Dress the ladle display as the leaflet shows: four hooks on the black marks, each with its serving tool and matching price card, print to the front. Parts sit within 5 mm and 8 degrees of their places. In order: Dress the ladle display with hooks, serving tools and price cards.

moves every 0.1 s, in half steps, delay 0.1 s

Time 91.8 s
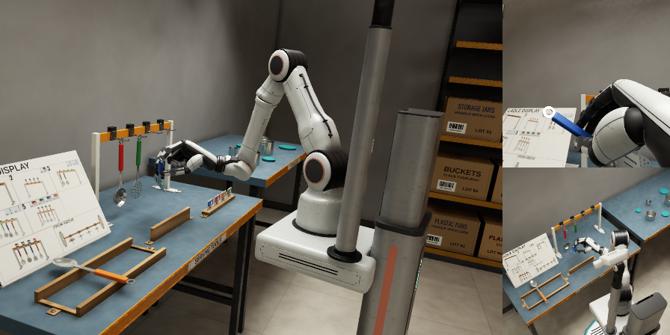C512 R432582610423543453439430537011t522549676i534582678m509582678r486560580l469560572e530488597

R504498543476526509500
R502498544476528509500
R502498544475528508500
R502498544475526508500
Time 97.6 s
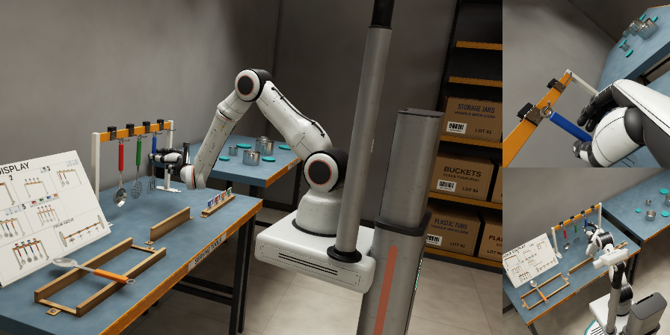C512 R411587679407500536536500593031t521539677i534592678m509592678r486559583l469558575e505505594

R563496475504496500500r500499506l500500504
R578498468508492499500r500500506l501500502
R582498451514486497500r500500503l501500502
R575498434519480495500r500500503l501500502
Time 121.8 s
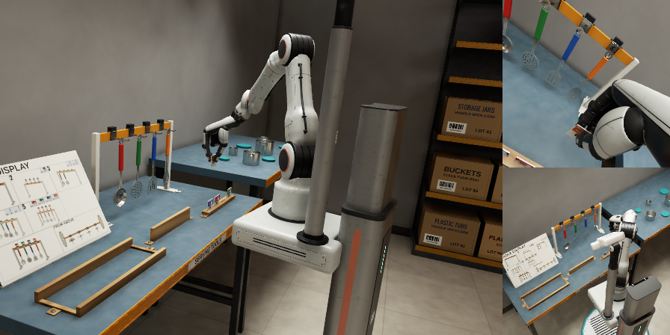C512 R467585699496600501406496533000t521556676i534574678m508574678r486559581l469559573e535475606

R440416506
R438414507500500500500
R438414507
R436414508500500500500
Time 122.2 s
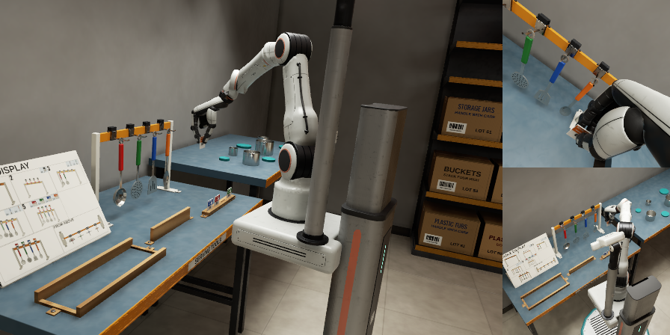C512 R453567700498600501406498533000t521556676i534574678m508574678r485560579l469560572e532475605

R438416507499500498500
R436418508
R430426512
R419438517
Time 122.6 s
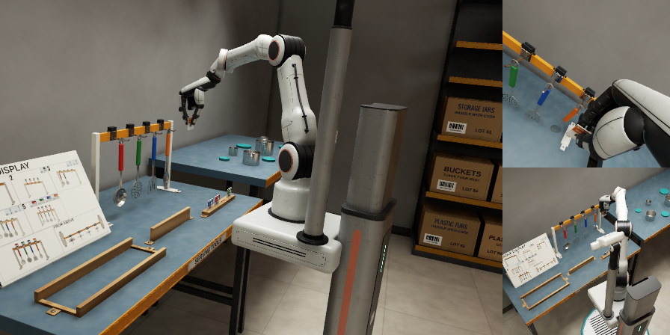C512 R439548702500600500406500533000t521556676i534574678m508574678r485560579l469560572e527477608

R414460523500500500500
R415480525
R423492523
R433498522
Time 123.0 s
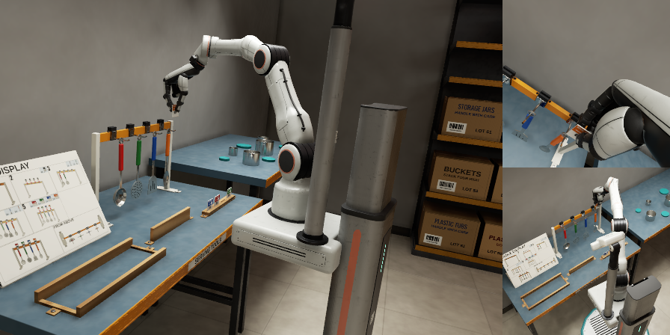C512 R421539706501600499406501533000t521556676i534574678m508574678r485560579l469560572e515486618

R451500517
R468502510
R485498506
R496498501
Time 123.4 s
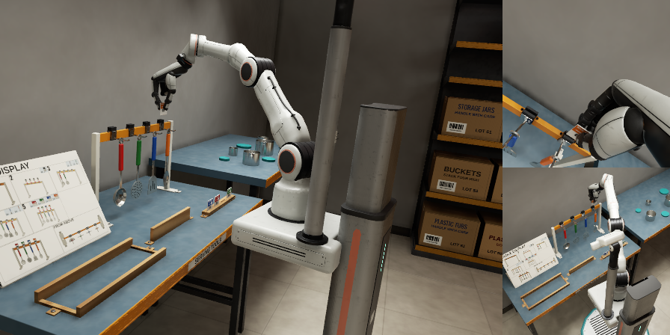C512 R409539710500600500406500533000t521556676i534574678m508574678r485560579l469560572e506496626

hold
hold
hold
hold
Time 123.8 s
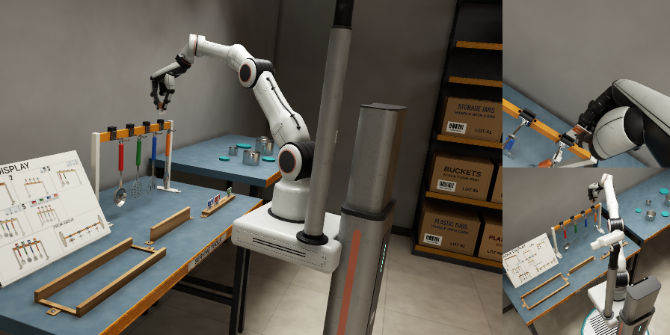C512 R408539710500600500406500533000t521556676i534574678m508574678r485560579l469560572e506496626

R504498499
hold
hold
hold
R495502493499496496500
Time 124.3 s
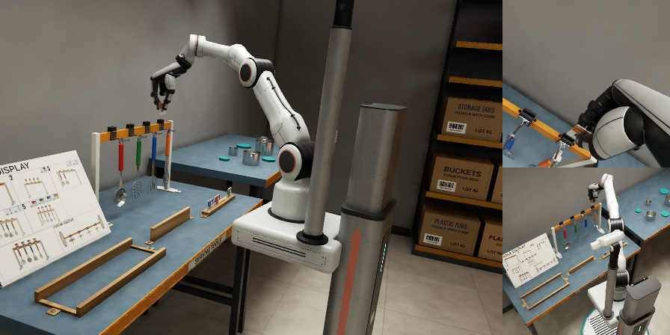C512 R409539710499600500406500533000t521556676i534574678m508574678r485560579l469560572e506496626

R489508489495494493500
R490516491
R499516496
R503510497
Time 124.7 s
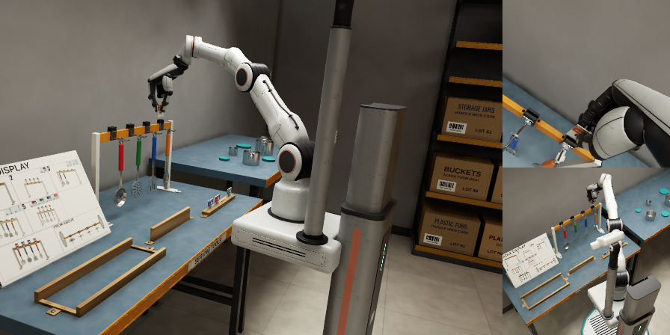C512 R407542709503600498405503531000t521556676i534574678m508574678r485560579l469560572e503500628

R503510497
R501512497
R501514497
R501512497
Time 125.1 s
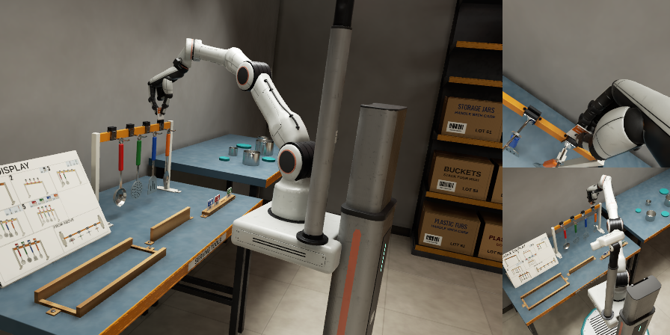C512 R407545709503600498405503531000t521556676i534574678m508574678r485560579l469560572e504499628

R502510499
R504510499
R503508497
hold
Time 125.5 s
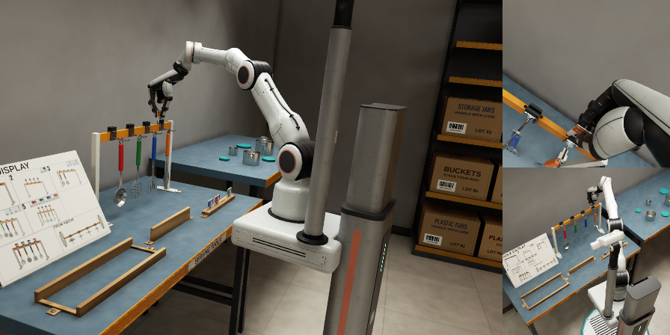C512 R407547709502600498405503531000t521556676i534574678m508574678r485560579l469560572e504498627

hold
R502500499t500510497i498495498m500495498
R502498499t500504499i499498499m500498499
Rt500499500i500501500m500501500
Rt500499500i501501500m500501500
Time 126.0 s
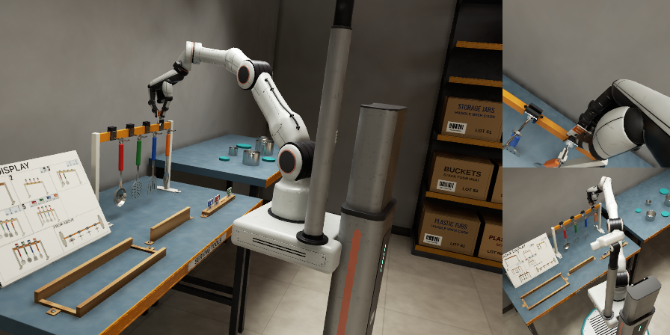C512 R407547709502600498405503531000t521555677i533575678m509574678r485560579l469560572e505498627

R501498497t500498500i500502500m500502500
Rt500498500i500503500m500503500
Rt500495500i500507500m500507500r500499502l500499502
R502494499t500489500i500512500m500512500r501496504l500500504
R502478499t500492500r500498508l501498505
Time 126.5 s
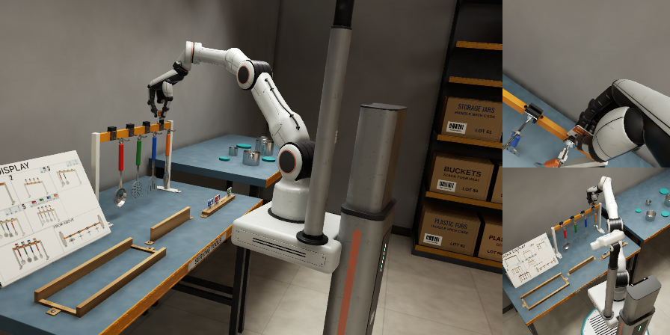C512 R407547709503600498405503531009t521550677i534581678m509581678r486560581l468559574e504498627

R502460499m500506500r500499506l502497508
R503442497r500500504l501497506
R507434495m500501500r500500503l501498504
R524444491r500500503l500500502
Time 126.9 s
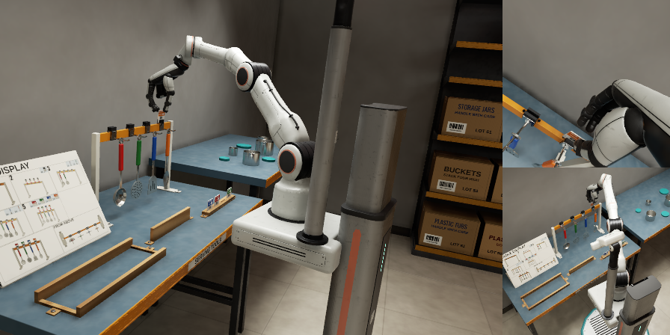C512 R407538709502600498405503531024t521543677i534589678m509589678r486557588l469556582e503501629

R543466483r500500503l501500502
R554488479r500500503
R558504477501500502500r500500503
R563518473l500500501
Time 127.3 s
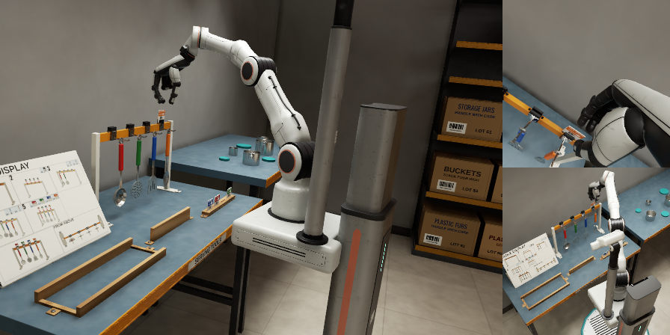C512 R415532706502600498405503531024t521543677i534589678m509589678r486557592l470556584e509493624

R567524469
R569534467500500500500
R565544464501502502500
R563558458
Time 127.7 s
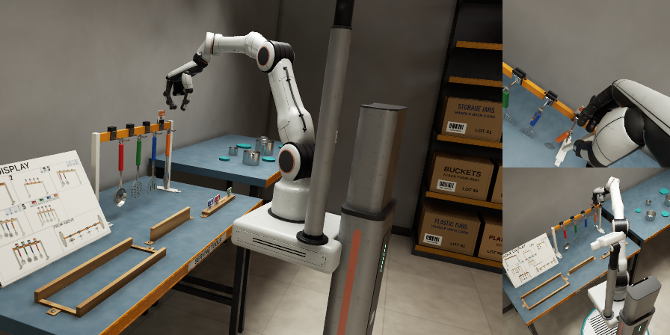C512 R429538700501600499405501531024t521543677i534589678m509589678r486557594l470556585e521480612

R559568453500500500500
R558578450500500500500
R558582450
R557582448501500502500
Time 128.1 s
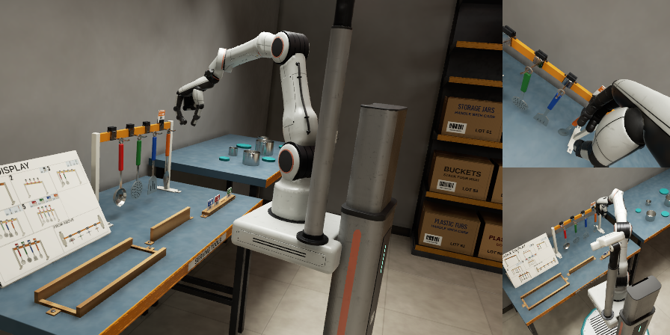C512 R441552691499600500405499532024t521543677i534589678m509589678r486557594l470556585e531474600

R556582450
R556580450500500500500
R556582450500500500500
R556580450501502502500
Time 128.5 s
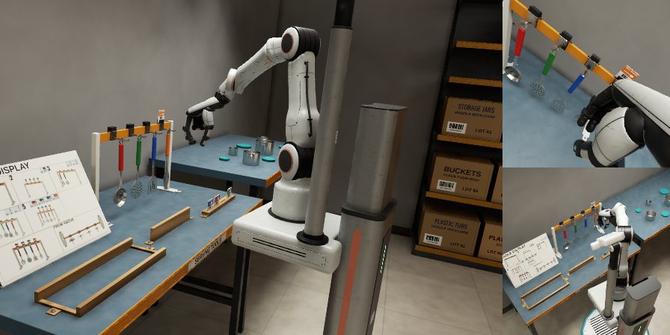C512 R453571681498600501405497532024t521543677i534589678m509589678r486557594l470556585e537471592

R556582450
R552584452500500500500
R548584458500500500500
R538580466
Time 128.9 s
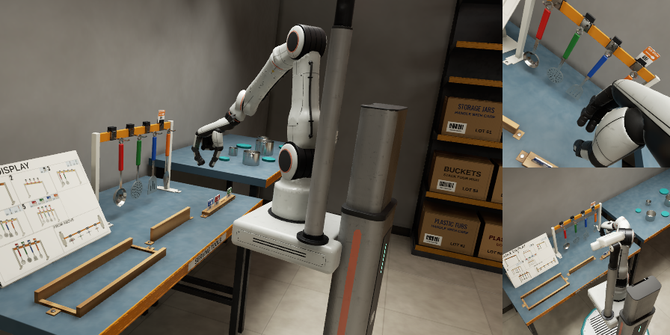C512 R465589671496600501406496533024t521543677i534589678m509589678r486557594l470556585e541470588

R530580473500500500500
R518574485
R509568490501500502500
R505554496
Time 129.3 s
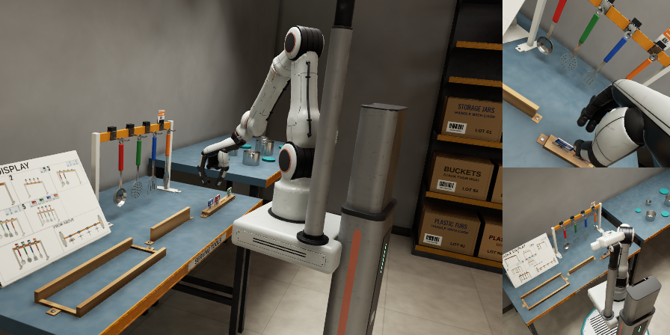C512 R471607665495600502406495533024t521543677i534589678m509589678r486557594l470556585e539471593

R504538499
R502518499
hold
hold
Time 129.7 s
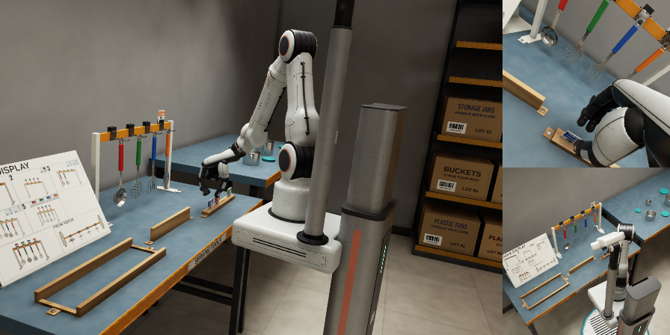C512 R472616665495600502406495533024t521543677i534589678m509589678r486557594l470556585e536473600

hold
hold
R499500498
R497500499
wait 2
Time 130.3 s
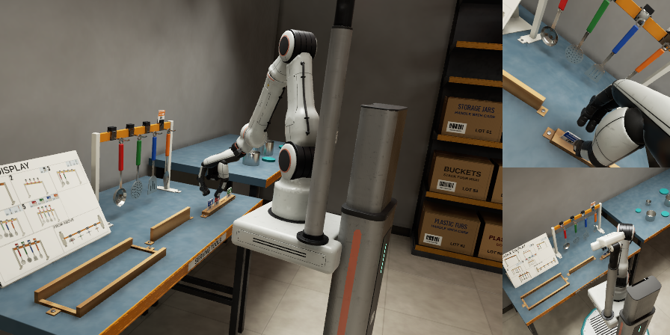C512 R472616664495600502406494533024t521543677i534589678m509589678r486557594l470556585e535473600

hold
R502518499t500505500i500495500m500495500
R500538500
R499548498t500505500i500495500m500495500
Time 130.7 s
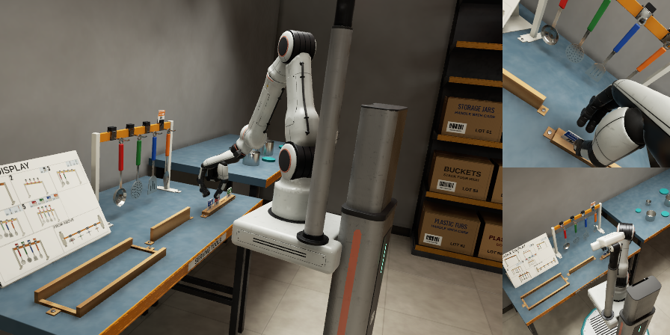C512 R472619665495600502406495533019t521546677i534586678m509587678r486557594l470556585e535473601

R499542498t500505500i500495500m500495500
R502528499t500504500i500495500m500495500
R502512499t500504500i500495500m500495500
Rt500505500i500495500m500495500
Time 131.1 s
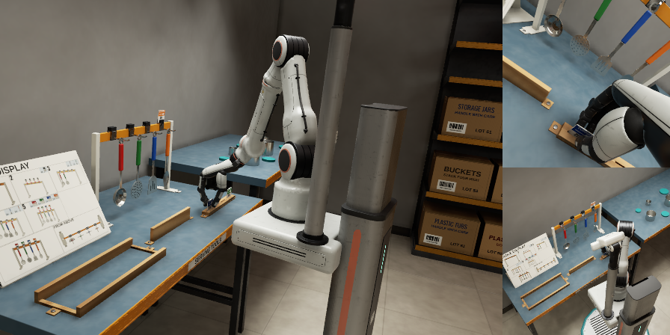C512 R472627665495600502406495533007t521552677i534580678m509580678r486557594l470556585e531476609

Ri500495500m500495500
R500498500t500505500i500495500m500495500
Rt500501499i500499499m500499499
Rt501507497i499497498m500498498r500500499l500500498
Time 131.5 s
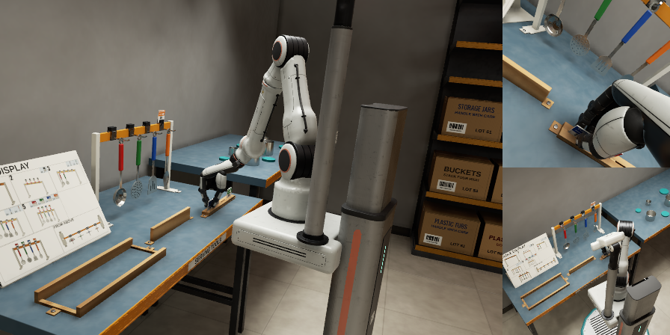C512 R472627665495600502406494533000t521555677i534575679m509575679r486557594l470556585e531477609

R502498499t501513496i498495498m500495497r500500496l501500496
R502486499t502515495i498493498m499493497
R500472500r500500496l501501496
R499458498i498492497r500500496l501501496
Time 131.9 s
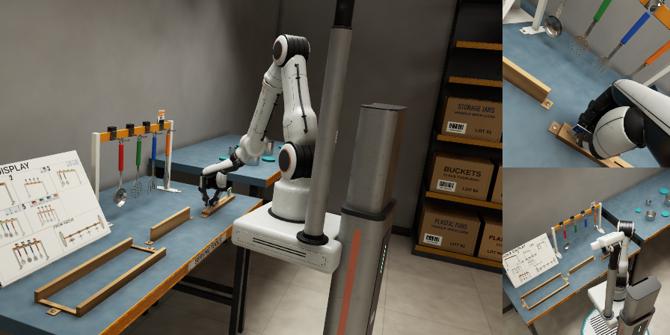C512 R472625665495600502406494533000t521557676i533575678m509576678r486557590l470556581e532476608

R499446498r500500496
R496438500499500498500r500501496l500501497
R490434502i499493497r500501496l500501497
R483434505
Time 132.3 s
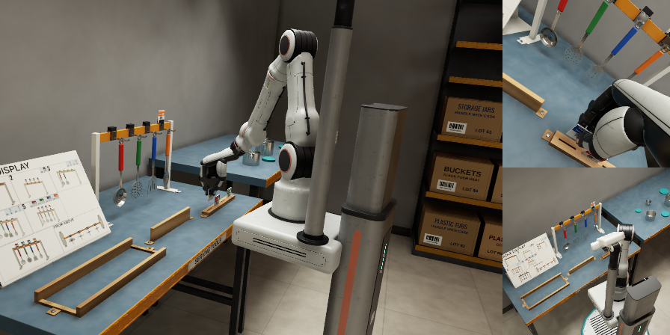C512 R471613665495600502406495533000t521557676i533575678m508575678r486558585l470557577e536472599

R477432507m500493497r499501496l500501497
R469434508
R461434509497500499500
R452430510t501514496r500502499l500501499
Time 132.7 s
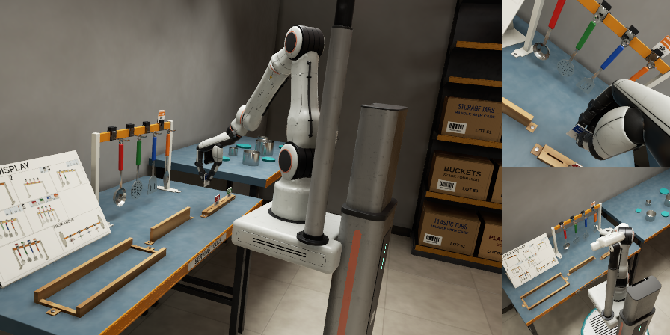C512 R464596666496600502406496533000t521557676i534575678m509575678r486558581l469559573e539470589

R451430511499500498500
R446424510
R442420512r499502499
R439416513500500500500
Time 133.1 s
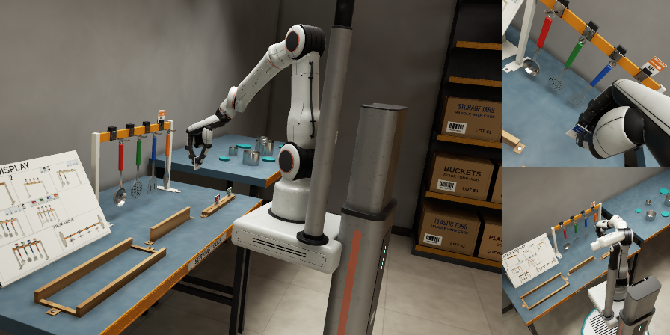C512 R453582668497600501406497533000t521557676i534575678m509575678r486560580l469560573e540470587

R440418512
R439416513500500500500
R440418512499500498500
R440420512
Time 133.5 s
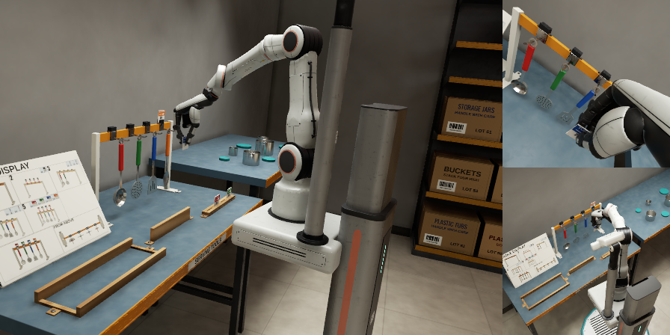C512 R440564671498600501406498533000t521557676i534575678m509575678r485561580l469560572e537470588

R439418515
R434422517500500500500
R427430518
R419448523
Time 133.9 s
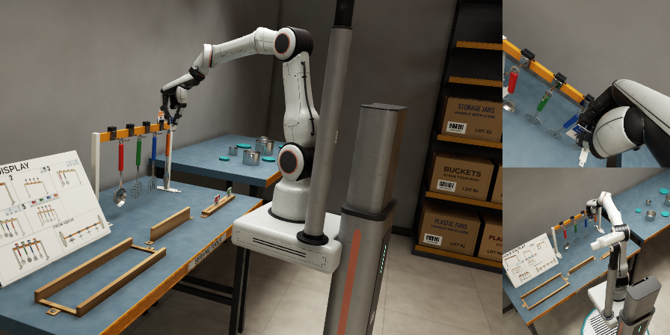C512 R425546674500600501406500533000t521557676i534575678m509575678r485561580l469560572e531472593

R411464526500500500500
R413482530
R421496529
R438500522
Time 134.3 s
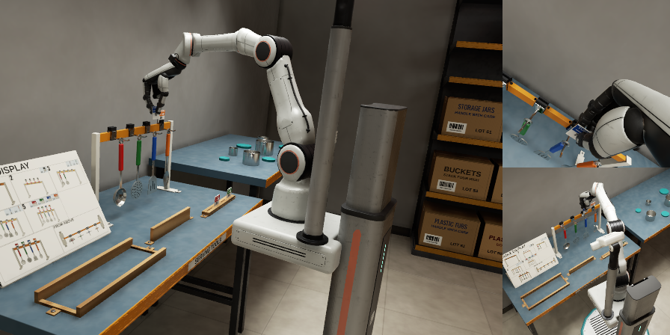C512 R406540680501600500406501533000t521557676i534575678m509575678r485561580l469560572e517478603

R456500515
R480498508
hold
hold
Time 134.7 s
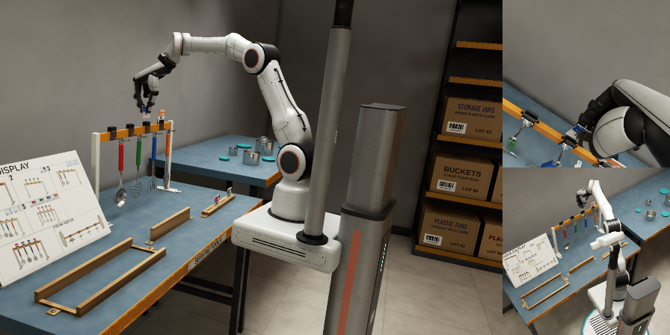C512 R398540683501600500406501533000t521557676i534575678m509575678r485561580l469560572e509484609

hold
hold
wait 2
R504498499
hold
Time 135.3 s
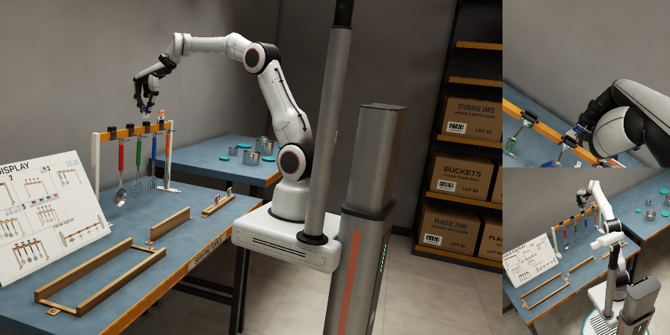C512 R398540683500600500406500533000t521557676i534575678m509575678r485561580l469560572e509484609

hold
hold
R501504497501500497500
R499512498
R499514498
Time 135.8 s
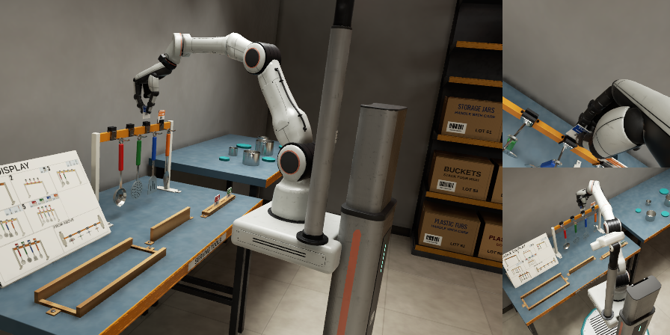C512 R398541683501600501406501533000t521557676i534575678m509575678r485561580l469560572e509484609

R502512499
R504510499
R504512499
R502512499
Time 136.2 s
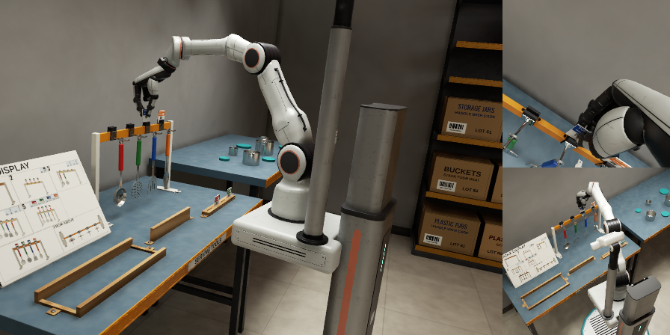C512 R398544683501600501406501533000t521557676i534575678m509575678r485561580l469560572e509484609

R502512499
R504510499
R504508499
hold
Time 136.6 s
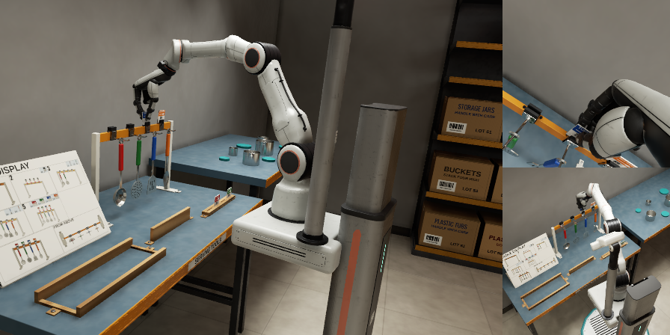C512 R398547683501600501406501533000t521557676i534575678m509575678r485561580l469560572e509484609

hold
R502500499t501510497i499495499m500494497
R502498499t500504499i500498500m500498499
Rt500499500i500501500m500501500
Rt500499500
Rt500498500i500502500m500502500
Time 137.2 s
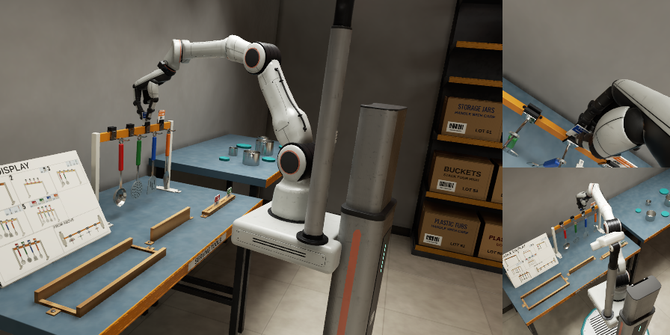C512 R398547683501600501406501533000t521556677i534576678m509576678r485561580l469560572e509484609

R502498499t500498500i500503500m500503500
Rt500495500i500506500m500507500r500499502l500499502
R502494499t500490500i500511500m500511500r500500505l500500504
R502480499r500497508l500498505
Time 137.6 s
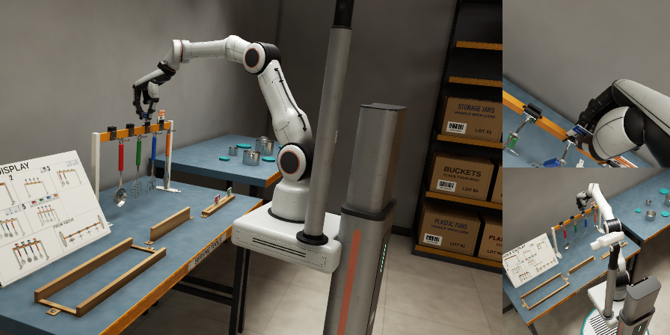C512 R398547683501600501406501533009t521551677i534581678m509582678r485560581l468559574e509484609

R502462499r500499504l502497508
R504440499r501496506l502497505
R511428496r500498507l501498504
R539446485r500498505l500500503
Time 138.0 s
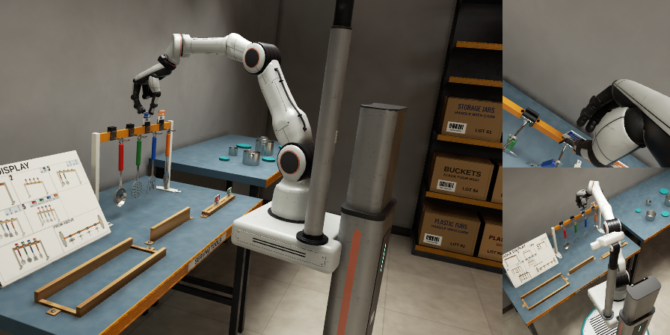C512 R398539683501600501406501533023t521544677i534588678m509589678r486558588l470556581e509484609

R568474476r500500503
R586502473r500501501l501500502
R590520478
R590538489500500500500
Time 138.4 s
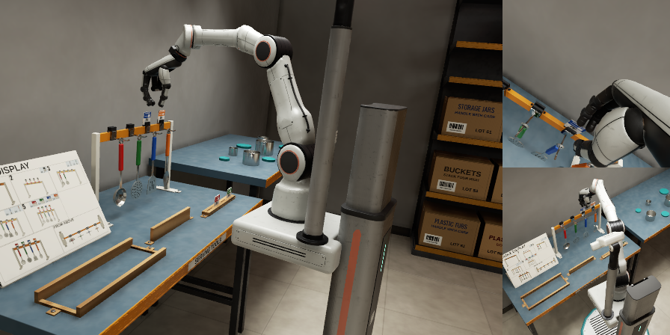C512 R411533679500600501406500533024t521544677i534589678m509589678r486557593l469556584e519477602

R589548504
R585558519498500501500
R578562530
R575566537
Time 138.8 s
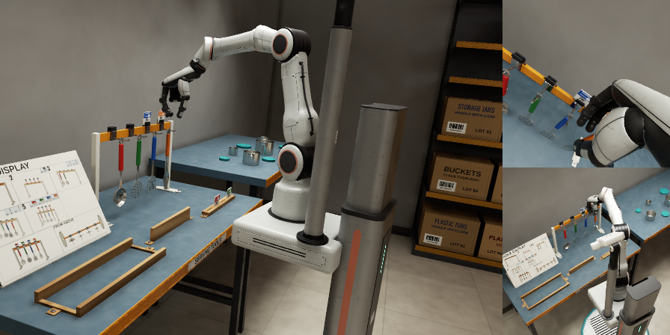C512 R431545680499600501406498533024t521544677i534589678m509589678r486557594l470556585e532472595

R573566538500500500500
R573566538
R572564536501500502500
R570564537
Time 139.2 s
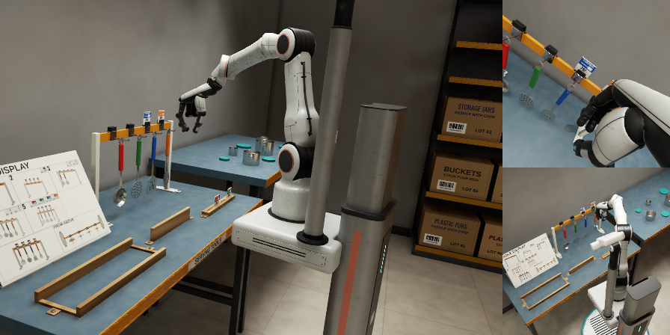C512 R445558688498600501406498533024t521544677i534589678m509589678r486557594l470556585e534472596

R570566537
R570566537500500500500
R570562535501500502500
R572566536
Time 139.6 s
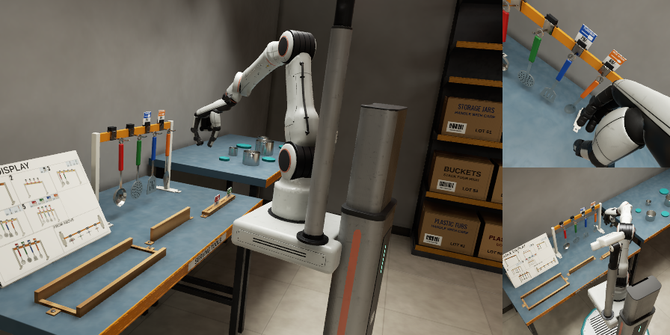C512 R460573697497600501406497533024t521544677i534589678m509589678r486557594l470556585e535473602

R568564538
R568564538500500500500
R568566536
R562572532
